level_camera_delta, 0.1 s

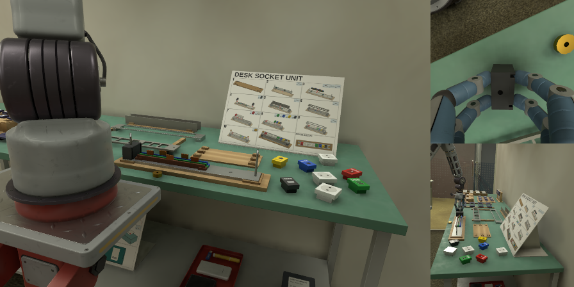R -421 286 838, 0 100 0, -78 0 63, 25, tips 18 -20 147, 18 22 146, -18 21 147, -18 -21 146. Base. Camera 322, 1 30 95, 100 -4 0

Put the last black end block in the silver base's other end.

R500500500500500500484t500517493i500476491m500476490r500522491
